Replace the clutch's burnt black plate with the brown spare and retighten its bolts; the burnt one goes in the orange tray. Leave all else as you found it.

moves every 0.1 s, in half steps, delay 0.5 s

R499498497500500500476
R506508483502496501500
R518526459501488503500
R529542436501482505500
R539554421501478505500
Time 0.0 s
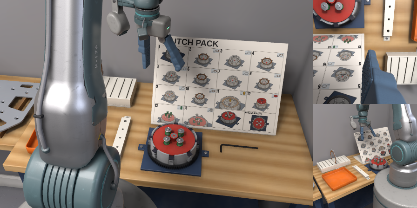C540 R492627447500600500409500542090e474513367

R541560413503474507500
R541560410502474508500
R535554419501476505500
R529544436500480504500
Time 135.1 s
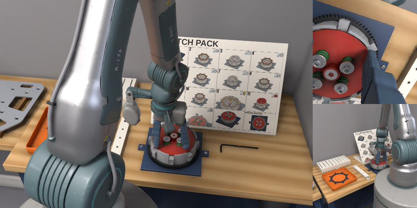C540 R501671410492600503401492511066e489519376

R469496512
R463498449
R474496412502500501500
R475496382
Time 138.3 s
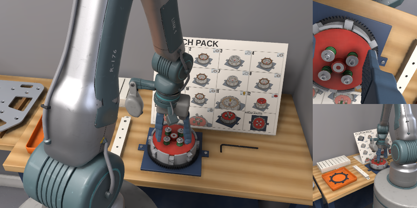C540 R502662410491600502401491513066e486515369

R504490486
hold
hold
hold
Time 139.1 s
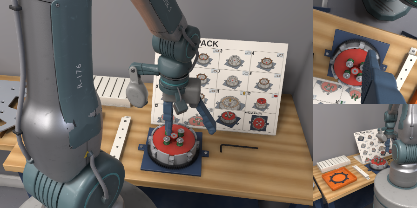C540 R509642394500600500401500513090e473506342

R499498497
hold
hold
hold
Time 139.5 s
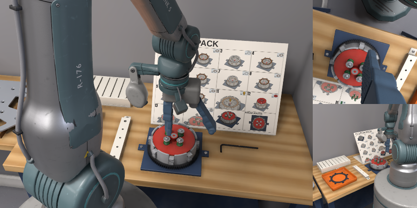C540 R509642394500600500401500513090e473506342

hold
hold
hold
hold
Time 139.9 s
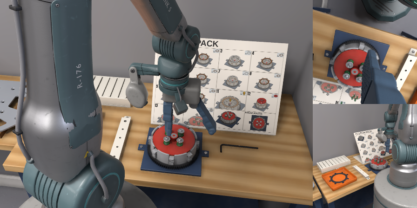C540 R509642394500600500401500513090e473506342

hold
hold
hold
hold
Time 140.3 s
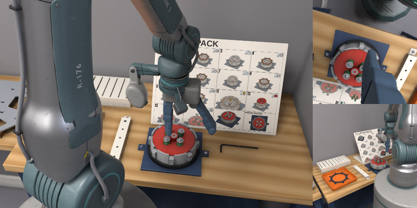C540 R509642394500600500401500513090e473506342

done
